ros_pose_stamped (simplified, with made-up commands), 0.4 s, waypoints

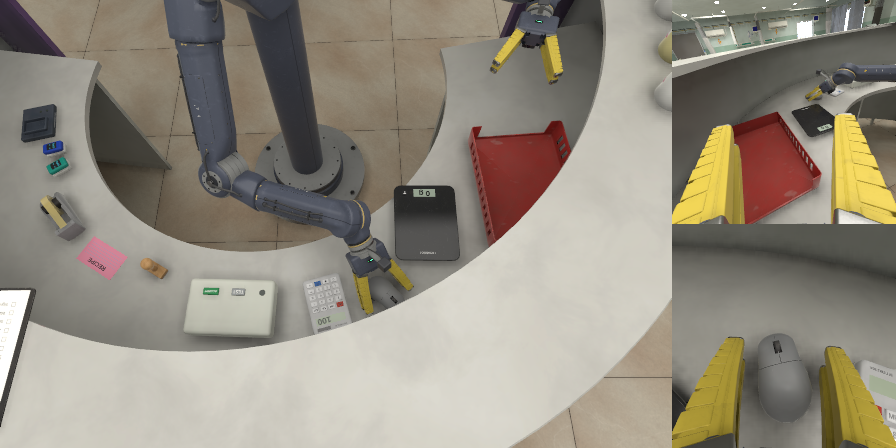R 670 -495 782, 70 -36 -62, -45 -89 0, 93. L 687 104 1010, 25 -95 -16, -97 -25 -3, 110. Camera 716 -713 1840, -23 28 -93, 84 54 -5
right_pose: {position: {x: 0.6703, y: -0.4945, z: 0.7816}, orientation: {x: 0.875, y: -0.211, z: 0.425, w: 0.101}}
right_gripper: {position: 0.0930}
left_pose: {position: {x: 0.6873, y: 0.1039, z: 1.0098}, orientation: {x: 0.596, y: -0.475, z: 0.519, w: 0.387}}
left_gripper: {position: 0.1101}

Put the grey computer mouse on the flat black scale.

right_gripper: {position: 0.0460}
left_pose: {position: {x: 0.6873, y: 0.1040, z: 1.0098}, orientation: {x: 0.596, y: -0.475, z: 0.519, w: 0.387}}
left_gripper: {position: 0.1102}
